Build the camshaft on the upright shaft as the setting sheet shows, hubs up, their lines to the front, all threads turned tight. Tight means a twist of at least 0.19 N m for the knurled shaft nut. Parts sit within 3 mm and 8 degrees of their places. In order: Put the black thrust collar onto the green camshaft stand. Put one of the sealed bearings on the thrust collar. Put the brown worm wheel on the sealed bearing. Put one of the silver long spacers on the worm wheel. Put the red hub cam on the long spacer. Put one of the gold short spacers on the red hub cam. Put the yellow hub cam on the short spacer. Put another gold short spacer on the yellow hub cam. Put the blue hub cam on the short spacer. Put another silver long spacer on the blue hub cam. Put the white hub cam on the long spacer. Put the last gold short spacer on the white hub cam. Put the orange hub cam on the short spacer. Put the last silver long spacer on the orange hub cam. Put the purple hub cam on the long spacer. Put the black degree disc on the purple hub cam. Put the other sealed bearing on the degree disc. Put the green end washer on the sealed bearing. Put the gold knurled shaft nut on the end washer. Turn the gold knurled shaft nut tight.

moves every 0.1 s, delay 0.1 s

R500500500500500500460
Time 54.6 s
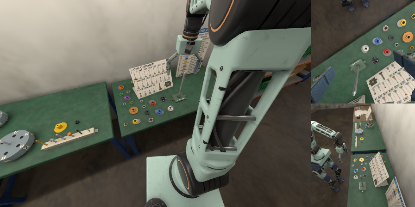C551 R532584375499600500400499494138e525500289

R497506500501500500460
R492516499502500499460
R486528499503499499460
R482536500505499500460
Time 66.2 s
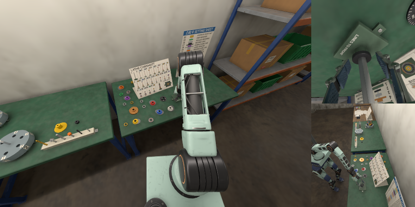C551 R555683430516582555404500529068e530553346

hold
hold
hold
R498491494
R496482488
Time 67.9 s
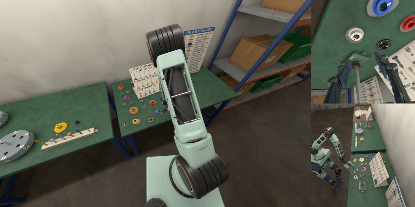C551 R524667390519578560405500530062e497528323

R459504470499502500500
R459506470498502500500
R460509469497503501500
R461511469497503501500
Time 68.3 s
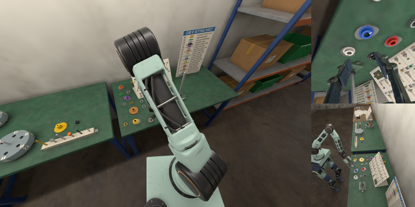C551 R506668376520579558406500533062e480529312

R461513469497502501500
R462514470497501501500
R467514474498501501500
R474514479499501500500
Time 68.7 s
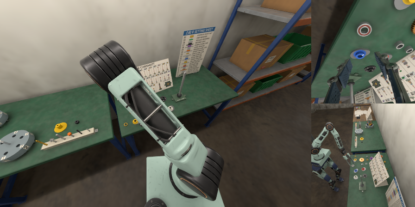C551 R488675362521582554407500536062e467534300

R481513486
R488510492
R495506496
hold
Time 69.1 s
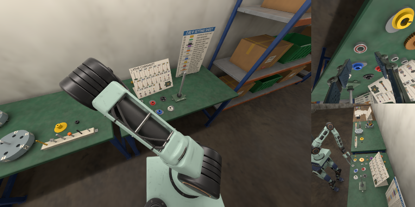C551 R483679358521582554407500537062e461538296

hold
hold
R503505502
R505512505
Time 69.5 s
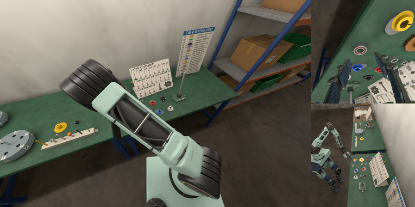C551 R483680358521582554407500536062e461539298

R507520509
R508524510
R506521509
R504514506499500501500
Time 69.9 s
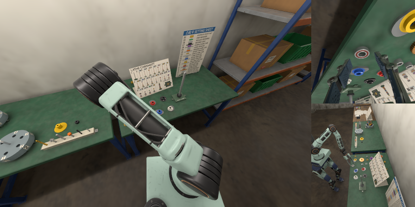C551 R486689362522582554407501537062e461547306

R501508503
R501505503
hold
hold
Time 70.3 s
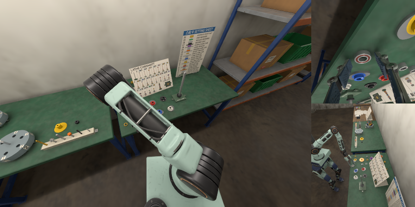C551 R486692363521582553407500537062e462549309

hold
R500500500500500500460
R500500500500500500460
R500500500500500500460
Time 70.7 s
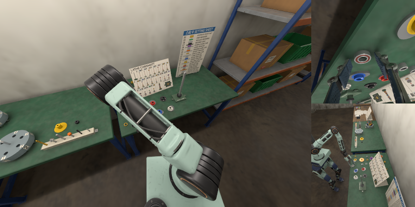C551 R486692363521582553407500537053e462549309

R500500500500500500460
R500500500500500500460
R500500500500500500490
R500500500500500500490
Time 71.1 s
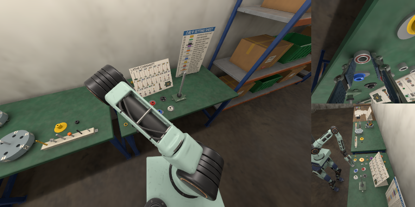C551 R486692363521582553407500537041e462549309

R500500500500500500490
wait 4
R500493500
R501484501
R507475506
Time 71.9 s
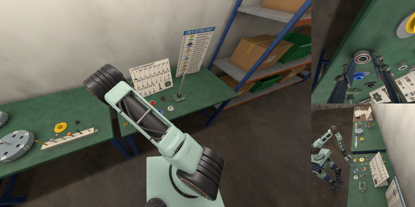C551 R487687363521582553407500536041e463546308

R514470511
R522467519501500499500
R528466525501499499500
R530463526501497499500
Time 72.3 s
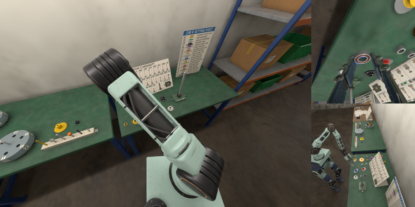C551 R497672372521582554406500535041e472534308

R530461525502496500500
R527459522502494500500
R525458521502493499500
R525456520502493499500
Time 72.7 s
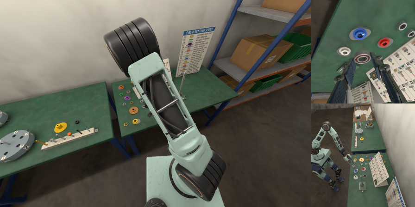C551 R508655381515580557403500526041e489520308

R524456520502492499500
R524455520501492499500
R523455520501492500500
R522456520501492500500
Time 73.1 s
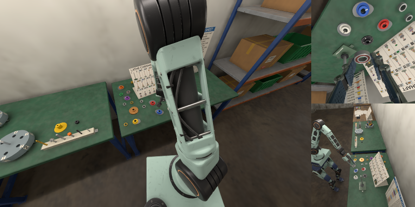C551 R518635390509579560401500514041e507508301

R522457521500493500500
R522457522500493500500
R524458523499494500500
R527460525499496500500
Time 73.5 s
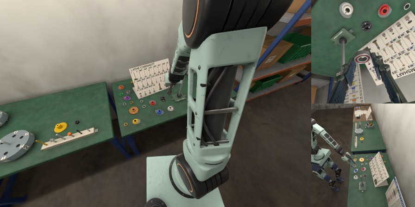C551 R528617400503580560400500504041e522502294

R527463527499498500500
R528468530499499500500
R530473534
R533482537499500500500
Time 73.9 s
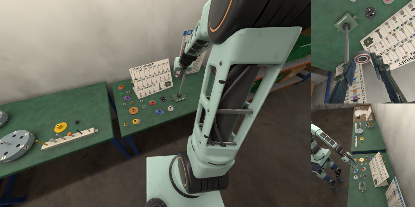C551 R539605412502581558400500503041e529503296

R534491538
R530500535
R526505528
R519506519501500500500
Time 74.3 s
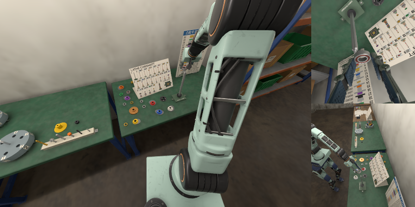C551 R553604427501582557400500502041e535509309

R513505513
R506503506
hold
hold
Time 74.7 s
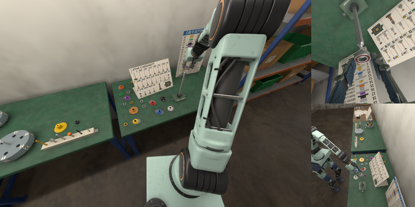C551 R556605430501582557400500502041e537511312

hold
R499507501
R499513501
R499517501
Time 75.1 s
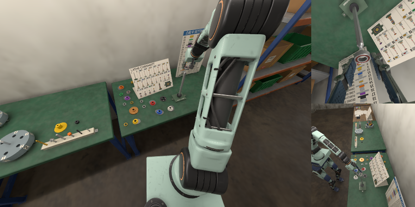C551 R555608430502582558400500502041e537512313

R499517500
R500515500
R501511500
R500510499
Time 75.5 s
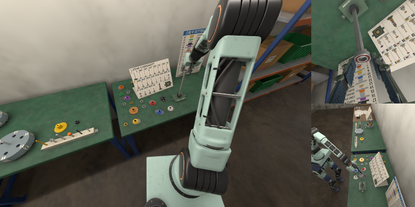C551 R555615430502582558400500503041e538514315

R500511499
R500515500
R499521500
R499530500
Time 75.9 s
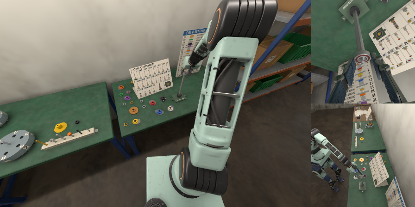C551 R555621430502582557400500503041e539516318

R499538500
R499541500
R498541499
R498541499
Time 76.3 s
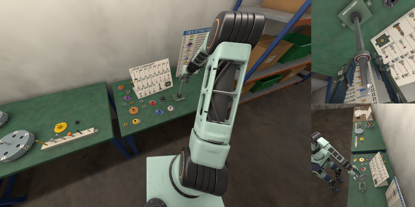C551 R555640430502582558400500503041e544523325

R499541500
R499540500
R499540500
R498541499
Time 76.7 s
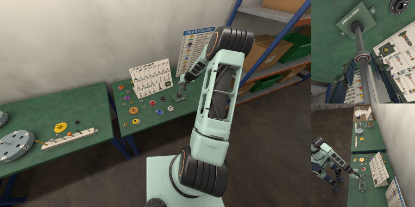C551 R556656430502582557400500503041e550533332

R498541499
R498541500
R498540500
R498531499
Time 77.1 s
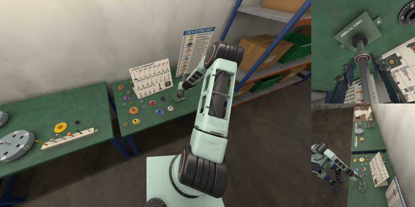C551 R555673430502582557400501503041e554545338

R498522499
R498513500
R498508500
hold
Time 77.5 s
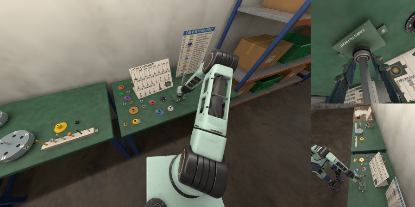C551 R556681430502582557400501503041e556551340

R498502500500500501521
hold
R499500500
hold
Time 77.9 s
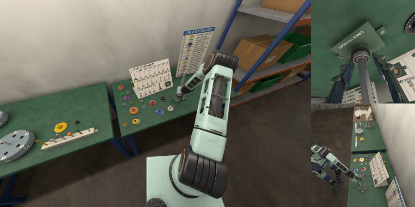C551 R555681430502582557400500503062e557551340

hold
hold
R500491493
R499481486
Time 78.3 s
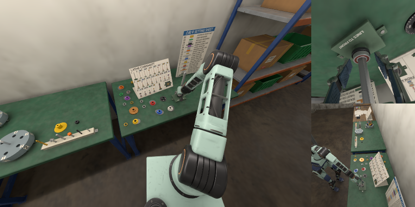C551 R555680429502582557400500503062e557550339

R495473479
R489473473500499500494
R477480469499496500500
R465488467499492500500
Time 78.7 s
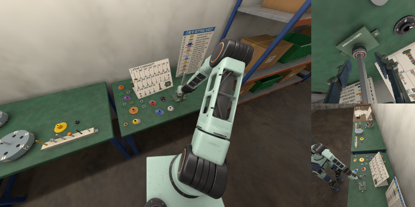C551 R550669418500582558400500501056e556537332

R457492468500488500500
R455493470500485500500
R453491473500484500500e504490490
R452489476500483501500e503490491
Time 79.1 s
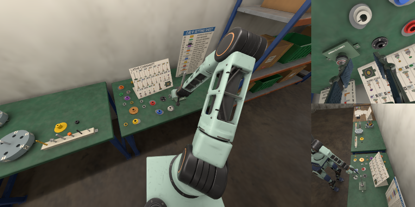C551 R528664403487582556403501477056e557531328

R452488480500482501500e498490492
R451486483499481500500e495491493
R449486485499481500500
R449486487500482501500
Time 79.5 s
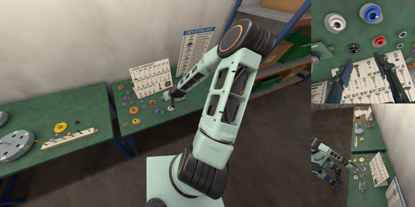C551 R507658396473582550412500452056e554526325

R447490489500482501500
R447493491500483500500
R447500492500485500500
R447506492500486501500
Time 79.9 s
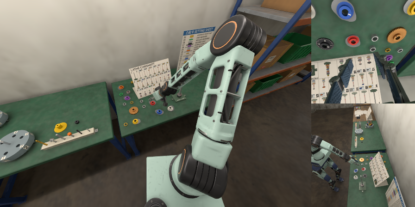C551 R484657392461582543427501432056e547526327

R449513492499489501500
R450518491499493500500
R452523491500497500500
R455526491
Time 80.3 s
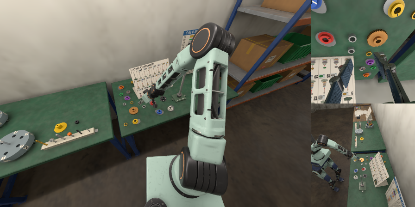C551 R462666388457582538433500426056e533532334

R464527493
R471524495
R479519497
R488513498
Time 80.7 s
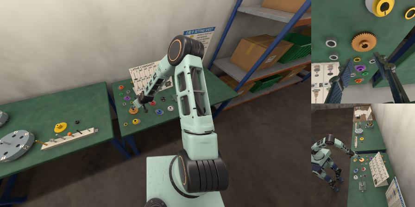C551 R451675386457582538433500426056e519540339

R495507499
hold
hold
hold
R498506502
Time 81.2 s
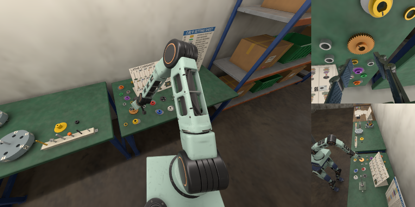C551 R450676385457582538433500426056e518542340

R496513503
R494520505
R493523506
R493521505
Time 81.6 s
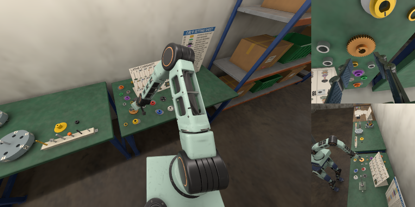C551 R448684388457582538433500426056e515549343

R495515504
R497508503
R498504502
hold
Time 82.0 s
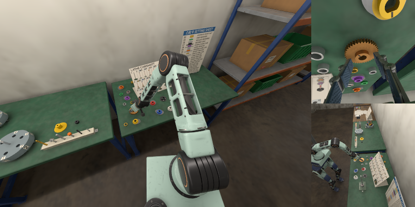C551 R446688389457582538433500426056e514554345

R500501500
R500501500500500500460
R500501500500500500460
R500500500500500500460
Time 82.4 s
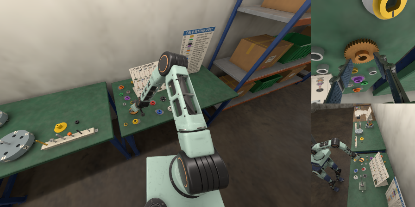C551 R446689389457582538433500426048e513554345

R500500500500500500460
R501500500500500500490
R501500500500500500490
R501500500500500500490
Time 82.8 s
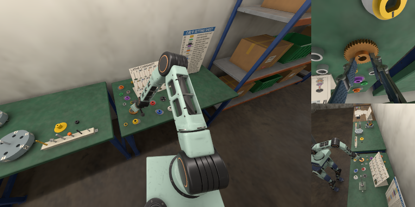C551 R446689389457582538433500426035e514554345

hold
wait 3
R501492500
R502483501
R507471504
